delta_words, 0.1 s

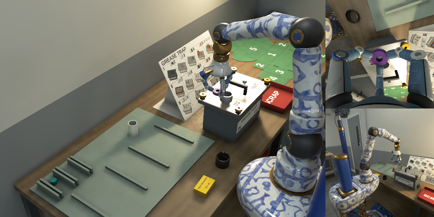R 212 812 1229, 0 100 -1, -15 1 99, 33, tips 0 -25 132, 21 11 132, -21 12 131. Base. Camera 1057, 0 59 81, 100 1 0

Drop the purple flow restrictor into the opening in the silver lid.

R right 32 down 1 away 40 ccw 3 close 15t500508495i490493493m510494495
